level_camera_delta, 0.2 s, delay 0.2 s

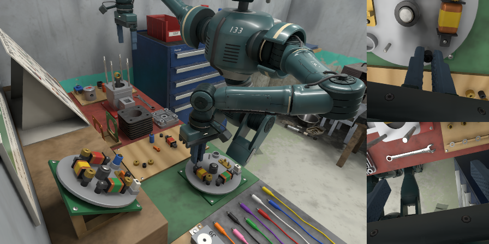R -226 265 1013, 0 100 0, -62 0 79, 110. L 68 473 533, 0 100 0, -86 0 -51, 12. Base. Camera 525, 3 54 84, 100 -5 0

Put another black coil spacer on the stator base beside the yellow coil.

R500500500 L500518499500500500488 B500500500
